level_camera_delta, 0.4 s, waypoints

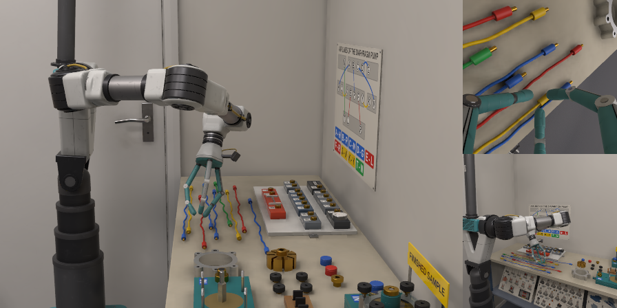R -89 530 1671, -16 83 -54, -77 -44 -46, 22, tips 0 -17 200, 15 9 200, -15 9 200. Base. Camera 583, 0 21 98, 100 0 0

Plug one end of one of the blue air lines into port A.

R544480490481499476499t500500500i500500500m500500500 B500500500
